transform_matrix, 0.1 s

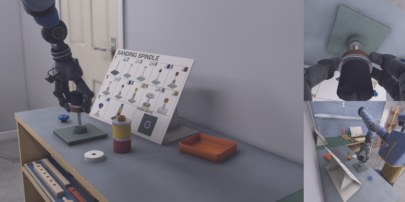R 615 147 109, 23 20 -95, -66 75 0, 49, tips 0 -36 176, 15 36 178, -15 36 178. Base. Camera 592 -1005 425, 22 94 -26, 97 -23 1
matrix: -0.715 -0.660 0.232 0.615 -0.628 0.751 0.203 0.147 -0.308 0.000 -0.951 0.109; gripper: 0.049; thumb: 0.000 -0.036 0.176; index: 0.015 0.036 0.178; middle: -0.015 0.036 0.178
base: 0.000 0.000 0.000

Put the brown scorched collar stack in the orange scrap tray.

matrix: -0.742 -0.660 0.121 0.616 -0.651 0.751 0.109 0.148 -0.163 0.003 -0.987 0.130; gripper: 0.034; thumb: 0.000 -0.031 0.175; index: 0.015 0.030 0.177; middle: -0.015 0.031 0.177
